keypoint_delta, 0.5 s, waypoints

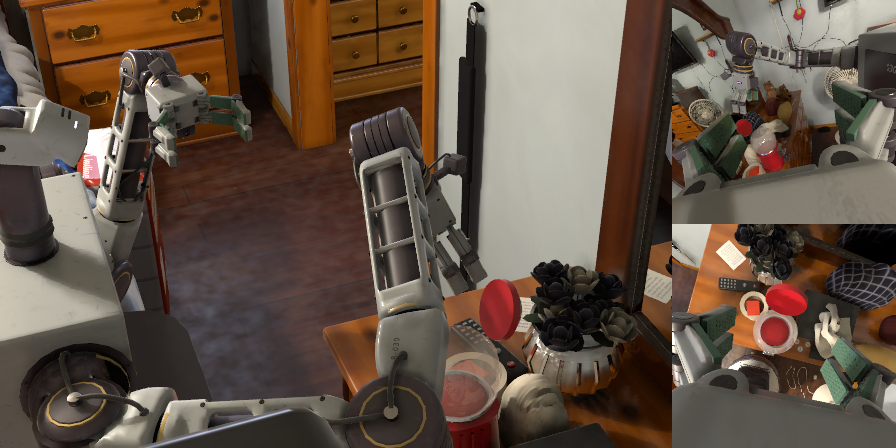R 126 934 1251, 39 91 13, 33 0 -94, 112. L -218 841 1442, 52 7 -85, -85 1 -52, 112. Camera 1319, -2 57 82, 100 4 0

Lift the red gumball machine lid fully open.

done
